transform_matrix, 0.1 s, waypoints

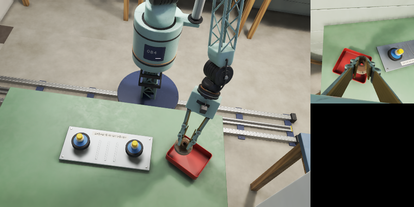R 766 183 123, 46 -18 -87, -35 -94 1, 26. Camera 1328 -9 1171, -58 3 -82, -9 99 11
matrix: 0.815 -0.347 0.463 0.766 -0.295 -0.938 -0.183 0.183 0.498 0.012 -0.867 0.123; gripper: 0.026

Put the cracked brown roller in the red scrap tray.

matrix: 0.804 -0.366 0.469 0.782 -0.316 -0.931 -0.184 0.215 0.504 0.000 -0.864 0.120; gripper: 0.017
